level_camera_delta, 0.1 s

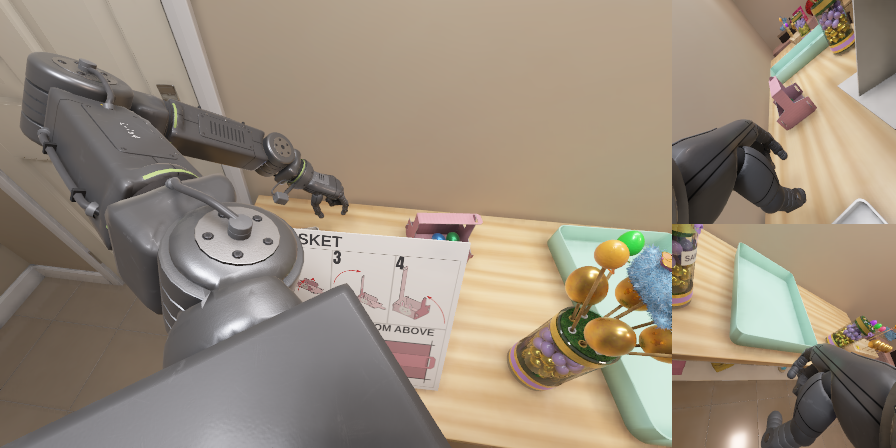R 515 482 -99, -7 99 -7, 72 10 69, 28, tips 13 11 91, 13 68 92, 5 36 62, -9 33 56, -18 33 50. L -9 526 476, 11 99 0, -99 11 -10, 25, tips 13 -13 105, 13 -65 106, 5 -36 62, -8 -34 55, -18 -33 50. Base. Head 62 50. Camera 633, 0 77 64, 100 0 0

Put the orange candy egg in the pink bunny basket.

R500500500500500500501t500500500i500500500m500500500r501500500l500500500 L431509487499496505499t499500500i500500500m500500500r500500499l500500500 B500500500 E500500
